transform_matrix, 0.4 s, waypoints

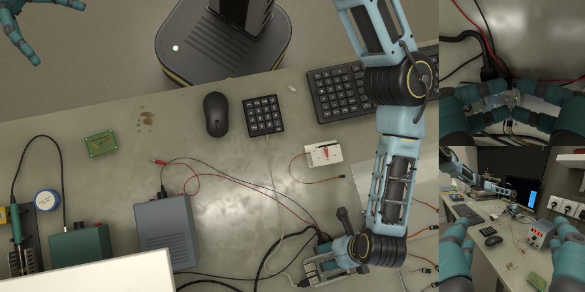R 413 -89 295, -2 100 -7, 99 3 15, 112, tips 19 -66 131, 19 66 131, -19 66 131, -19 -66 131. L 451 616 5, 19 0 -98, -76 63 -15, 10, tips 19 13 109, 19 -13 108, -19 -10 104, -19 7 103. Camera 494 322 1003, -10 -7 -99, -56 83 0
right matrix: -0.148 0.989 -0.019 0.413 0.067 0.029 0.997 -0.089 0.987 0.147 -0.070 0.295; gripper: 0.112; thumb: 0.019 -0.066 0.131; index: 0.019 0.066 0.131; middle: -0.019 0.066 0.131; ring: -0.019 -0.066 0.131
left matrix: -0.618 -0.764 0.187 0.451 -0.778 0.628 -0.005 0.616 -0.114 -0.148 -0.982 0.005; gripper: 0.010; thumb: 0.019 0.013 0.109; index: 0.019 -0.013 0.108; middle: -0.019 -0.010 0.104; ring: -0.019 0.007 0.103

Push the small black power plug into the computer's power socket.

right matrix: -0.148 0.989 -0.018 0.413 0.066 0.028 0.997 -0.089 0.987 0.147 -0.070 0.295
left matrix: -0.615 -0.760 0.213 0.451 -0.781 0.624 -0.028 0.615 -0.112 -0.183 -0.977 0.011; gripper: 0.021; thumb: 0.019 0.017 0.108; index: 0.019 -0.021 0.109; middle: -0.019 -0.017 0.109; ring: -0.019 0.022 0.112
